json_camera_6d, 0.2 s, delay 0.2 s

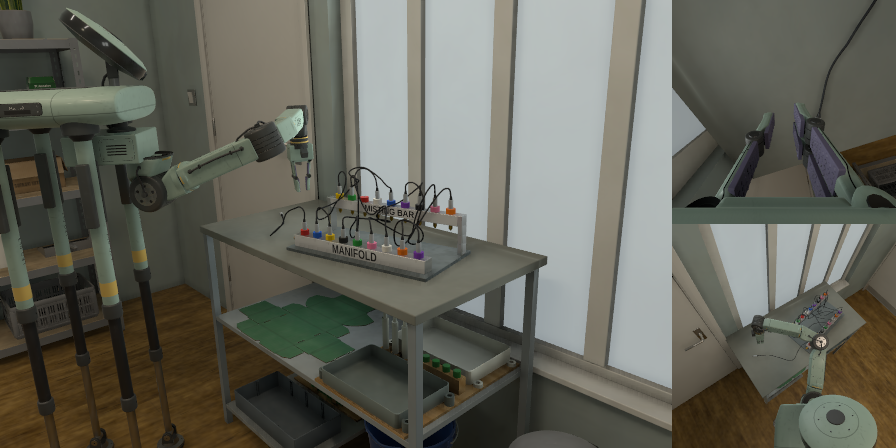R -119 -137 1937, 5 95 29, -96 13 -24, 24. Base. Camera 1313, -4 -96 -27
{"arm": {"position": [-0.119, -0.137, 1.937], "rotation": [0.263, 0.270, -0.926, -0.963, 0.127, -0.237], "gripper": 0.024}, "base": [0.000, 0.000, 0.000]}

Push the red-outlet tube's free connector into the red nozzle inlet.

{"arm": {"position": [-0.117, -0.102, 1.969], "rotation": [0.221, 0.255, -0.941, -0.974, 0.106, -0.200], "gripper": 0.024}, "base": [0.000, 0.000, 0.000]}
